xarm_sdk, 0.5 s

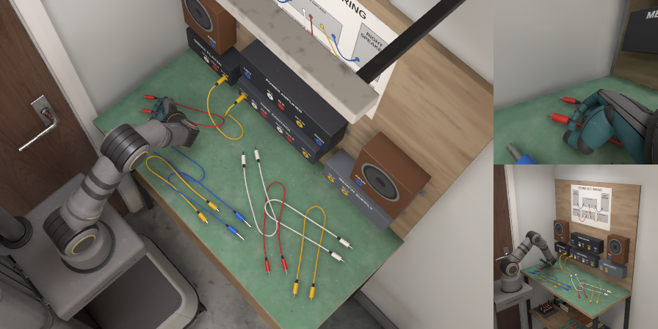R 452 218 -2, -39 56 -73, 82 57 0, 0, tips 16 28 90, 16 42 91, 5 36 60. Base. Camera 93 -588 1593, 26 28 -92, 74 -68 0
arm.set_servo_cartesian([452.4, 218.0, -2.2, 179.9, -43.1, 125.1])
arm.set_gripper_position(0)
arm.move_thumb(15.7, 27.9, 89.8)
arm.move_index(16.4, 42.1, 91.1)
arm.move_middle(5.2, 36.4, 60.0)
base.move(0.0, 0.0, 0.0)

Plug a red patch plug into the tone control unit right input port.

arm.set_servo_cartesian([457.7, 209.6, 31.2, 179.9, -43.1, 125.1])
arm.move_thumb(15.2, 38.0, 85.9)
arm.move_index(18.1, 31.7, 85.3)
arm.move_middle(5.3, 36.4, 54.9)
base.move(0.0, 0.1, 0.0)
